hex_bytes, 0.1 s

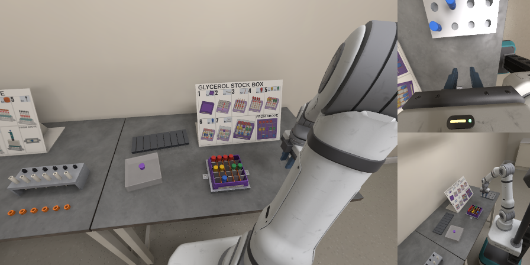R 343 542 412, -1 100 -1, 11 -1 -99, 29. Base. Camera 1439, 0 68 73, 100 0 0

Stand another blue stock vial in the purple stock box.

9227E4803800800800BD2800800800
